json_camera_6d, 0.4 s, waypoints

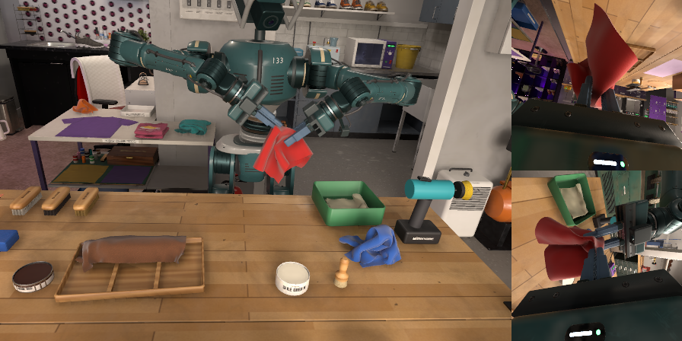R 54 -121 926, 78 56 28, 63 -71 -31, 2. L 89 -84 950, -79 56 25, 3 43 -90, 17. Base. Camera 604, 6 -90 -43
{"right": {"position": [0.054, -0.121, 0.926], "rotation": [-0.026, -0.422, 0.906, 0.628, -0.712, -0.314], "gripper": 0.002}, "left": {"position": [0.089, -0.084, 0.950], "rotation": [0.613, 0.704, 0.357, 0.026, 0.434, -0.900], "gripper": 0.017}, "base": [0.000, 0.000, 0.000]}

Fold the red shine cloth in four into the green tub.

{"right": {"position": [0.054, -0.121, 0.925], "rotation": [-0.025, -0.423, 0.906, 0.628, -0.712, -0.315], "gripper": 0.000}, "left": {"position": [0.093, -0.080, 0.952], "rotation": [0.614, 0.704, 0.356, 0.025, 0.434, -0.900], "gripper": 0.012}, "base": [0.000, 0.000, 0.000]}
